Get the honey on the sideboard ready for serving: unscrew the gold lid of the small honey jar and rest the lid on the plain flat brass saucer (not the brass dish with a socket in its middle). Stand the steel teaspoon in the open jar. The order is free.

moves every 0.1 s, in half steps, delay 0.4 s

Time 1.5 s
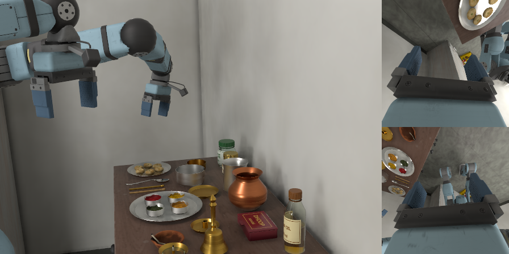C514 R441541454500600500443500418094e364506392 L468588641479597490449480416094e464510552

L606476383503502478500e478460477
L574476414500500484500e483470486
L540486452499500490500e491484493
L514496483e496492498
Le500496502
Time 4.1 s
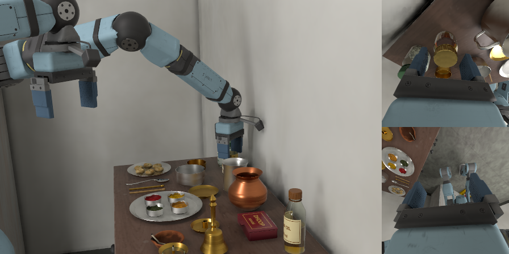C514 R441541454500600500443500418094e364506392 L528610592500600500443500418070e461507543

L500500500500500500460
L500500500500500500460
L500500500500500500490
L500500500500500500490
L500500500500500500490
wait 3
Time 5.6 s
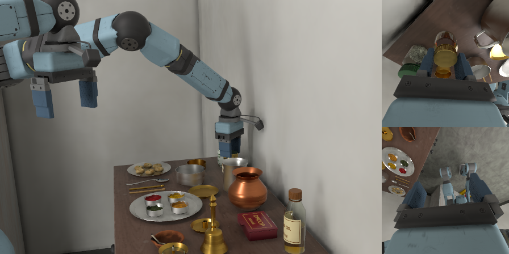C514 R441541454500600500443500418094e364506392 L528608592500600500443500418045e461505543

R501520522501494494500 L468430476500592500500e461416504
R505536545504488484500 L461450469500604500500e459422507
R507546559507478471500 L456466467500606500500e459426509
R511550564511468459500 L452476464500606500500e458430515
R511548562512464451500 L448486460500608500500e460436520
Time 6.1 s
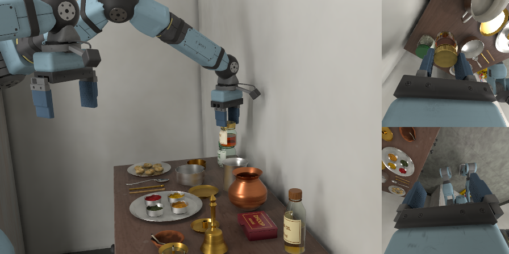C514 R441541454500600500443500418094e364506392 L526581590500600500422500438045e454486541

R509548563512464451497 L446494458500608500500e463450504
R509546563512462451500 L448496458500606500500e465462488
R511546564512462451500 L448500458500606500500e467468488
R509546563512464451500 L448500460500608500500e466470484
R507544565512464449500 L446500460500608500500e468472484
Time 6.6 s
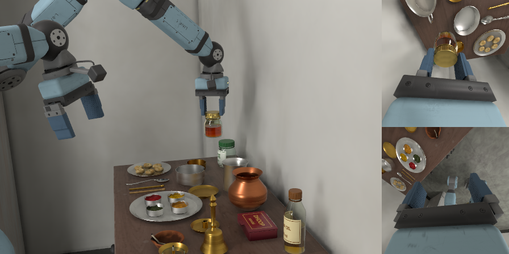C514 R443554470529595510466520408094e364515390 L513573581500600500406500534045e442466544

R507542565514462449500 L446498460500606500500e465472486
R505542565514462451500 L446498460500606502500e467468506
R504542567512462451500 L448500460500608502500
R506542569512462451500 L448500462500606500500e470468517
R508538569512464451500 L448500462500606500500e467482474
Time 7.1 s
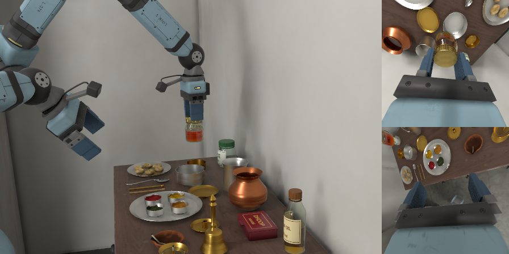C514 R446566488560571535513535407091e364532387 L498573569501600500481500598045e433456541

R510534568512464451500e497594540 L446498458500608500500e462492443
R516528568512462451500e504582551 L447500456500608500500e460498431
R522520573512464451500 L446500458500604500500e456502427
R529514582511468455500 L439500457500594502500e447508415
R536512587508474463500 L433500452500580502500e438514406
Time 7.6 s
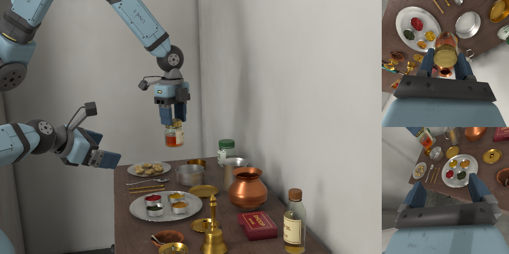C514 R447576505567539563555529422091e363556392 L485573559500600500567500574045e424449541

R543510585504484478500e547488596 L439500453500548500500e438518412
R545508582e541486595 L452500462e446518429
R538504569e529492580 L474500481e470512460
R528504552500502500500e519496561 L493500495e491506487
R517504524
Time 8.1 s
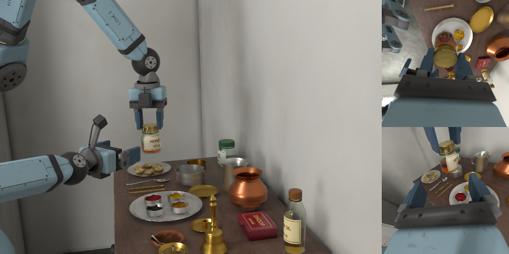C514 R454583529550502587586502450091e370566411 L467573546500600500598500481045e410450519

R507502507 L500498500
hold
hold
hold
hold
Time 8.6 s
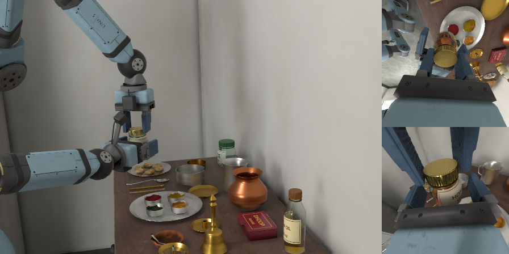C514 R463584545548500588588500452091e377563429 L461574540500600500597500475045e402452509

hold
R500498498500500500460
R500498500500500500460
R500500500500500500460
R498500500500500500460
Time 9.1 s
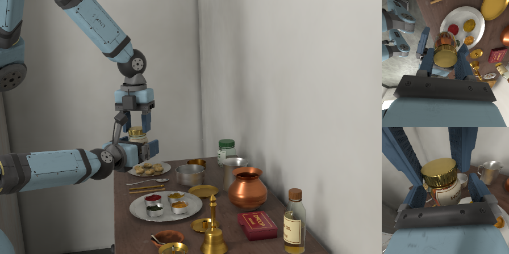C514 R463584545548500588588500452091e377563430 L461574540500600500597500475045e402452509

R500500500500500500460
R500500500500500500490
R500500500500500500490
R500500500500500500490
hold
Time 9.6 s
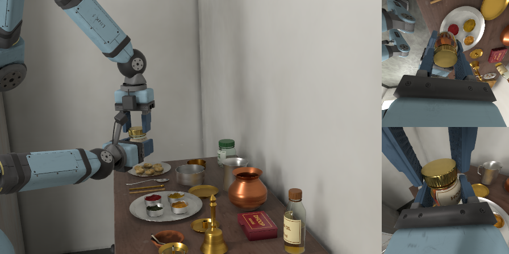C514 R463584545548500588588500452055e377563429 L461574540500600500597500475045e402452509

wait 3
L500498500500488500500
L500498500500472500500
L502498498500450500500
L502498500500430500500e498512486
L502498500500410500500e502500502
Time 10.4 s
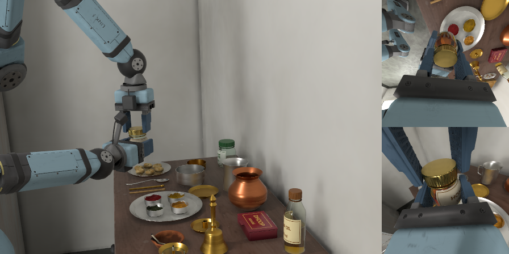C514 R463584545548500588588500452055e377563430 L461574540500600500597500475045e402452509

L502498502500396500500e500500500
L502498500500392500500e497506492
L502498500500394500500e498502496
L502498500500394500500e500500500
L502498502500394500500e500498502
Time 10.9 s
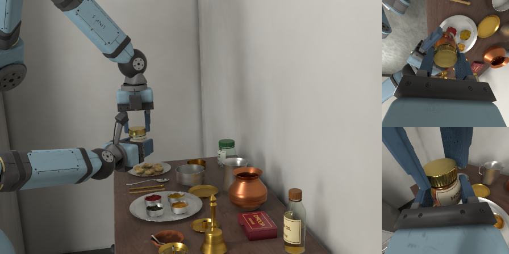C514 R463584545547500588588500453055e378562430 L461574540500600500597500525045e402454506

R498500500 L500498502500394500500e502496504
L500498502500394500500e500498502
L500498502502394500500e498504496
L500498504502394500500e498502498
L500498502500394498500e498500498
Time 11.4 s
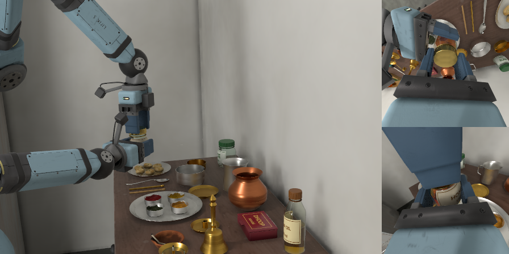C514 R463584545548500588588500452055e377563430 L461573541500600500529500596045e402455506

L500498502500394498500e498500500
L500498502502394500500e500498504
L500498502502394500500e500498502
L500498502500394500500e498498502
L498498502500394500500e496502496
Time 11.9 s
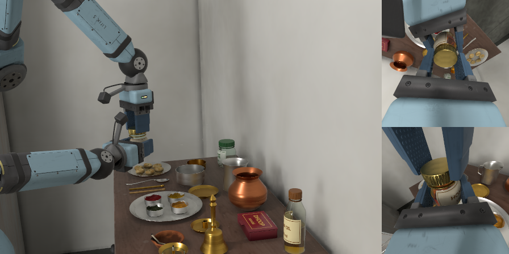C514 R463584545548500588588500452055e377563430 L461573541500600500442500581045e402455506

L498498502502396500500e496502496
L498498500502394500500e496500498
L498498500500394500500e496500498
L498498500500394500500e498498502
L498498500502394500500e500496504
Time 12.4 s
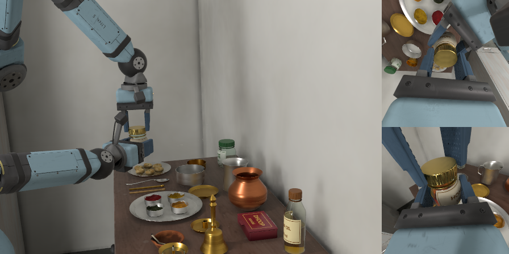C514 R463584545548500588588500452055e377563430 L461573541500600499401500483045e401454506

L500498500502398500500e498500500
L500498500500416500500e498504496
L500498500500440500500e498502498
L498496500500468500500
L498492500
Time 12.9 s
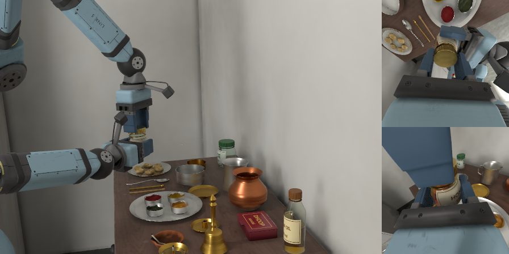C514 R463584545548500588588500452055e377563430 L460573541500600500453500412045e401454506

hold
L500498500
hold
hold
L504472500e488482517
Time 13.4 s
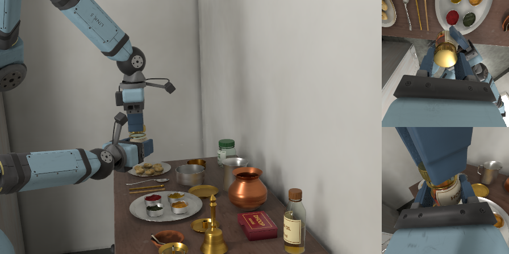C514 R463584544548500588588500452055e377563429 L460572541500600500509500400045e400454506

L514448504e478476518
L545458513500496500500e511496513
L578484523500492500500e555516514
L600504528500492502500e576536507
L602512528500492500500e578556491
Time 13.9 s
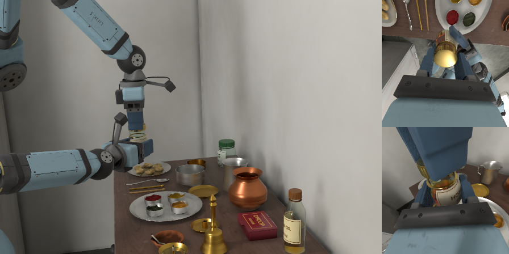C514 R463584544548500588588500452055e377563429 L460571541500600500509500400045e398452507

L598512527500492498500e574566484
L596516527500492498500e574574486
L590538524500490498500e574586484
L576562521500490498500e572588490
L551582514500492498500e560590489
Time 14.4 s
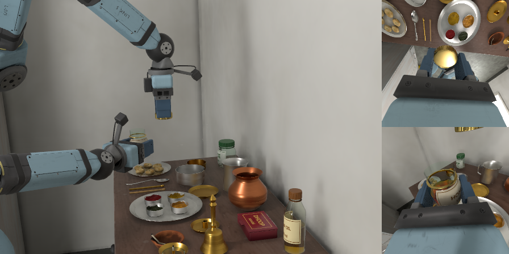C514 R463584544548500588588500452055e377563429 L481565547499600500515500401045e411458509

L527594507500492498500e546590485
L510600501500494498500e537576490
L502604500e531576490
L500604500e526586485
L498602500e525576495
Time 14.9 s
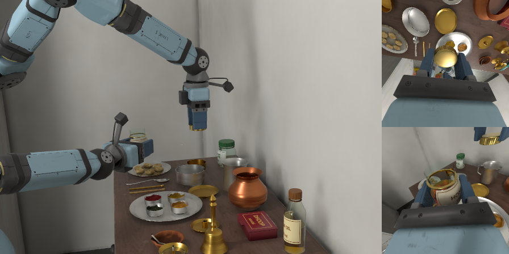C514 R463584544548500588588500452055e377563429 L503578553499600500523500403045e431481505

L498586498
L498566500e514550500
L498536500e507540495
L500512500e500516496
Le500500500
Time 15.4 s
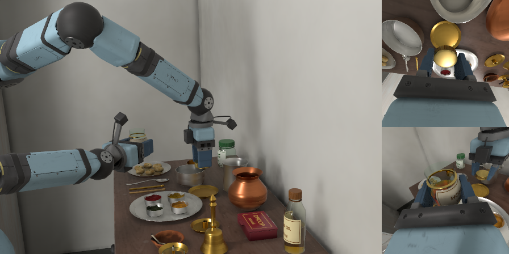C514 R463584544548500588588500452055e377563429 L505603553500600500526500403045e439503503

hold
L500498500
hold
hold
L500520500
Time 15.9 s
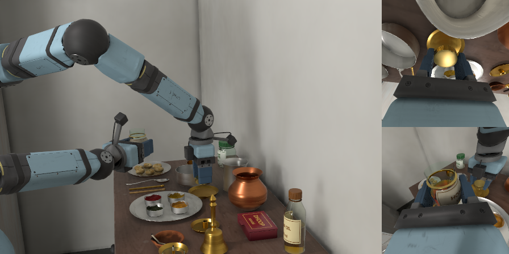C514 R463584544548500588588500452055e377563429 L504616553500600500526500403045e441511502

L500538498
L500538500
L500526500e501532494
L500516500e497534490
L500512498500500500510e495522491
L500506500500500500506e498514496
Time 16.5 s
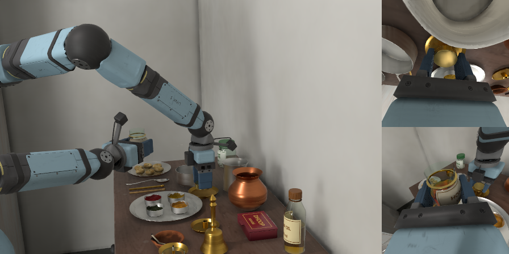C514 R463584544548500588588500452055e377563429 L504621553500600500526500403045e442513503

Le498502498
L500502500
hold
hold
hold
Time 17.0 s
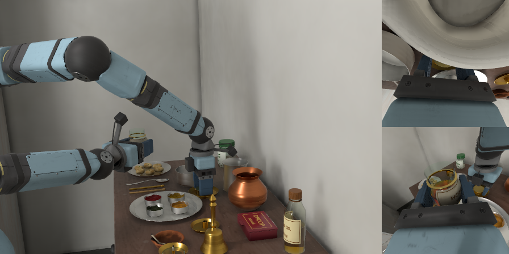C514 R463584544548500588588500452055e377563429 L505624553500600500526500403051e442520501

L500470500
L500436500500500500503
L500410500
L498406500e481438494
L500440500e494434513
L500480502e512438536
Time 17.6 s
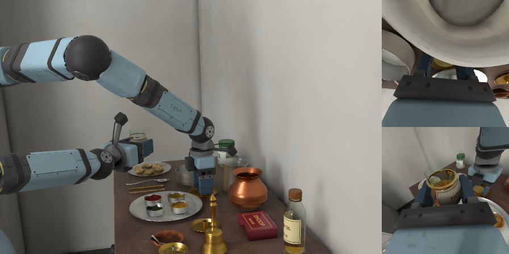C514 R463584544548500588588500452055e377563429 L505622553500600500526500403051e441518501

Le517438546
Le518440552
Le518446554
L500478498500500500511e504454535
L500434500500502500500
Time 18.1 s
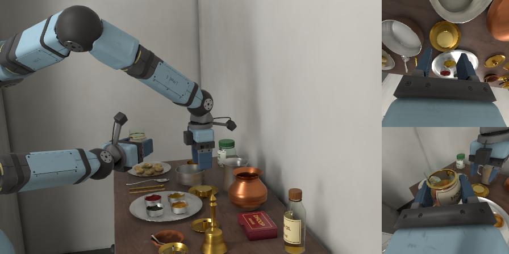C514 R463584544548500588588500452055e377563429 L504604553500600500526500403054e439502503

L498400498500504500500
L498388498500504500500
L490392497500504500500e455440493
L476398495e447438492
L455410489500504502500e436442483
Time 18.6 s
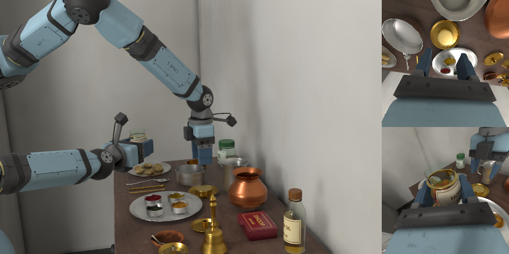C514 R463584545548500588588500452055e377563429 L505601553500600500526500403054e440487512

L430428480e424446475
L412452474500504500500e417452468
L400476472500504500500e415462466
L397494472500504502500e420458481
L395502472e422442509
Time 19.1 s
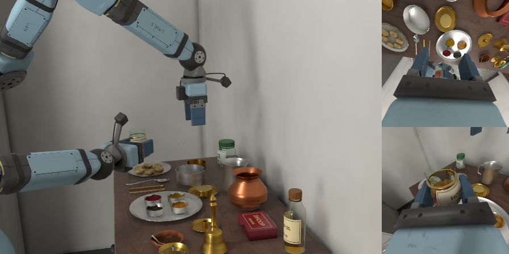C514 R463584545548500588588500452055e377563429 L499570552500600500522500402065e425470509

L404516473500502500500e442438534
L426540479500502500500e475464527
L453554487e505494511
L481550492e522508503
L496534498e524510503
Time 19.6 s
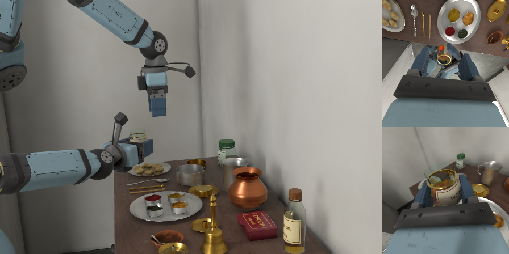C514 R463584544548500588588500452055e377563429 L472563544500600500519500402065e403457504

L498520500e516506504
L498510500
hold
hold
hold
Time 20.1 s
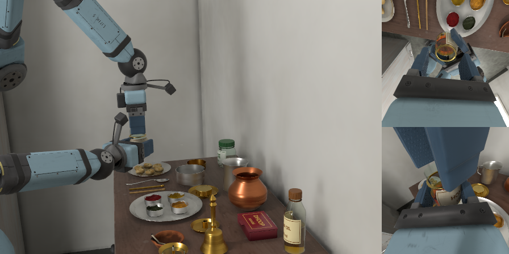C514 R463584544548500588588500452055e377563429 L461574541500600500518500402065e402453508

L500500500500500500460
L500500500500500500460
L500500500500500500460
L500500500500500500460
R500500500500500500537 L500500500500500500490
L500500500500500500490
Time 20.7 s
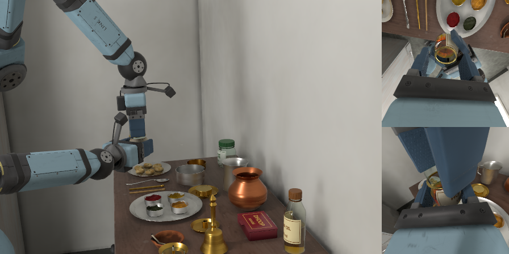C514 R463584544548500588588500452055e377563429 L461575541500600500518500402065e403454508

L500498500500500500490
L500498500
hold
hold
hold
